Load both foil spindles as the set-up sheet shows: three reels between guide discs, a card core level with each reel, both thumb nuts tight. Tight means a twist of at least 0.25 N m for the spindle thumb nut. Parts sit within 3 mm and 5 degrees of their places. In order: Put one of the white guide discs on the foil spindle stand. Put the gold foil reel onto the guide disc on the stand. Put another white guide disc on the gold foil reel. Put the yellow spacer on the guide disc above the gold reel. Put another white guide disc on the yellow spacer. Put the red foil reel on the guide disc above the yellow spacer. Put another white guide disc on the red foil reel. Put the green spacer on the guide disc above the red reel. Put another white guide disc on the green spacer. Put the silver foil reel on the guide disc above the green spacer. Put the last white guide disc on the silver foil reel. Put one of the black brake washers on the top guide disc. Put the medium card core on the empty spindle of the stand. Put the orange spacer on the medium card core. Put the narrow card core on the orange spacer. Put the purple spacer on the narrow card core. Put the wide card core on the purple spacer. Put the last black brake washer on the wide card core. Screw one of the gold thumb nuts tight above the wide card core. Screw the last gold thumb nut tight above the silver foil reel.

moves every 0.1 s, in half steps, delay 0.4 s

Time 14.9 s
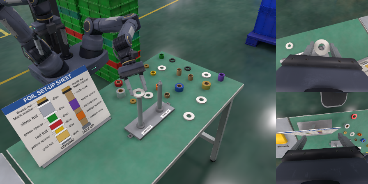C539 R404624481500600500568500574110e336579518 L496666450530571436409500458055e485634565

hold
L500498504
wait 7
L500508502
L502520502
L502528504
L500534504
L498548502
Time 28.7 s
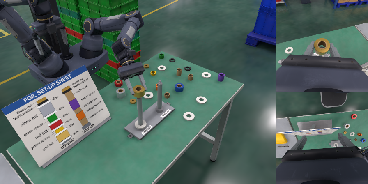C539 R404624481500600500568500574110e336579518 L496666451535558426409500458051e489633572

L498580502e507542493
L498586504
L498588504
L498586502
L500584502
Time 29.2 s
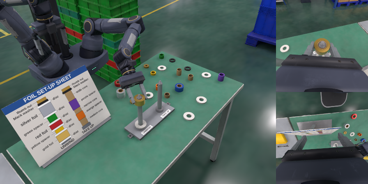C539 R404624481500600500568500574110e336579518 L496680450535557426409500458051e491639571

L500582502
L498574502
L498552502
L500530502500500500517
L500510502
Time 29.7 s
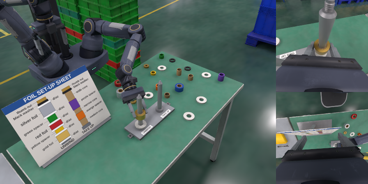C539 R404624481500600500568500574110e336579518 L496703450535557426409500458051e492651569

hold
hold
hold
hold
hold
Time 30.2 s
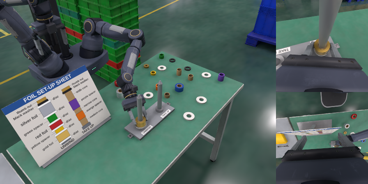C539 R404624481500600500568500574110e336579518 L496713450535557426409500458061e492659568

hold
L494492521
L490488541500498500500
L491482573502492502500
L497480597502488502506e537488569
L507482614502486502500e538484581
L515488617504482502500e532478579
L521490619504480502500e525476578
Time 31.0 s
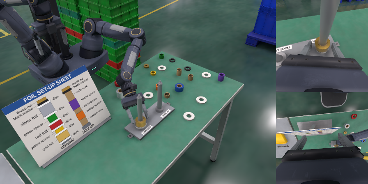C539 R404624481500600500568500574110e336579518 L495712454535557426410500457068e494658571

L523492614504480504500e521482578
L527496618504480504500e518484583
L529500616504480504500e511484579
L531502616504478504500e508482582
L531502618504478504500e504482586
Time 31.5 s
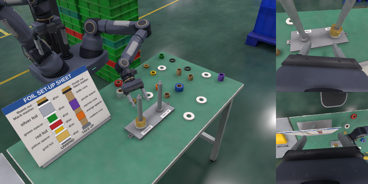C539 R404624481500600500568500574110e336579518 L497708482544560433416500445074e502653591

L531502618504480504500e498482589
L531502616504480504500e495480593
L533502617504480504500
L533500613504480504500
L531500616502480504500
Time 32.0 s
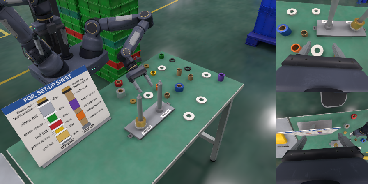C539 R404624481500600500568500574110e336579518 L505708512553563444428499431074e506648613

L531498618502480504500
L531500618502480504500e458472592
L531502614502478502500e456476585
L531506616502478502500e450476583
L530508610502480504500e448476569
